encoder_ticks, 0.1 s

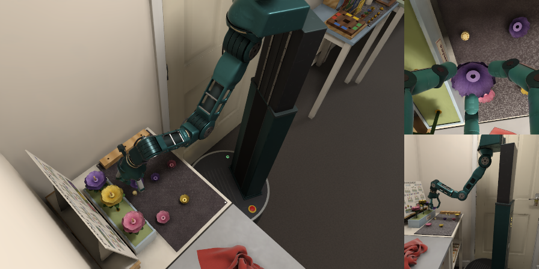R joints -26 27 92 -26 -89 -143, 533 170 141, -1 0 -100, -96 29 1, 43, tips 0 -29 152, 27 16 152, -26 15 152. Torso joints 732. Base. Camera 535 765 1249, -23 -53 -81, -94 34 5
1751,2358,3099,1754,1036,415,43,0,-29,152,27,16,152,-26,15,152,732,0,0,2048

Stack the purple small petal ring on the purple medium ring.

1804,2424,3058,1767,1030,382,29,0,-22,150,18,10,149,-18,10,149,732,0,0,2048
